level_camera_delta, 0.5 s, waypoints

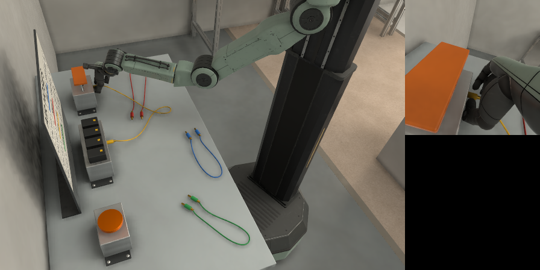R -409 975 1149, -34 93 -11, -24 2 97, 13, tips 22 34 128, 23 79 131, 8 53 89, -14 48 79. Base. Camera 1013, 4 74 67, 100 -5 0

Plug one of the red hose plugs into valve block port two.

R538460510500483500500t500500500i500500500m500500500r500500500 B500500500
